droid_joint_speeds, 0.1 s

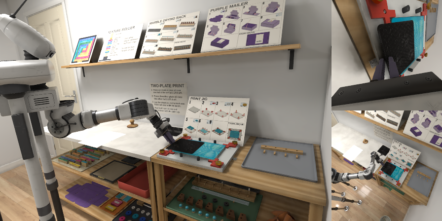R joints 28 99 -108 98 63 -98 39, 815 31 838, 35 -58 -73, 38 -63 68, 13. Torso joints 593. Base. Camera 294 -1058 1326, 40 89 -23, 90 -43 -7

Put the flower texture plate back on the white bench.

[-0.03, 0.01, -0.05, -0.02, -0.04, -0.03, -0.01, 0.88, 0.000, 0.000, 0.000, 0.00]
